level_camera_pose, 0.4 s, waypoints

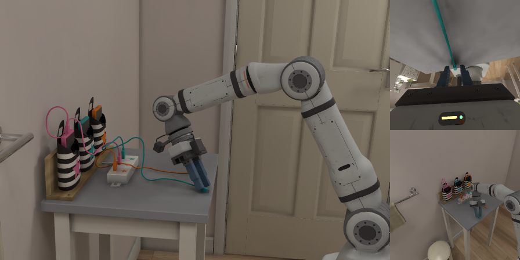R 38 537 1310, 44 82 -37, 50 12 86, 26. Base. Camera 1409, 1 28 96, 100 -3 0
R509634577544582463550512586026 B500500500

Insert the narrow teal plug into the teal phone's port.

R509633577544582463550512586026
